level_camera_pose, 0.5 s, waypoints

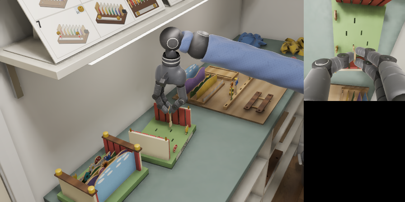R 18 639 995, -6 100 2, -89 -7 45, 0, tips 0 -11 176, 15 11 178, -15 10 178. Base. Camera 1595, -4 52 85, 100 7 0
R505660499494600502411493545000t500500500i500500500m500500500 B500500500

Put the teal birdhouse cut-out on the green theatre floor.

R503663500495600502411495545000t500510496i500492497m500492497
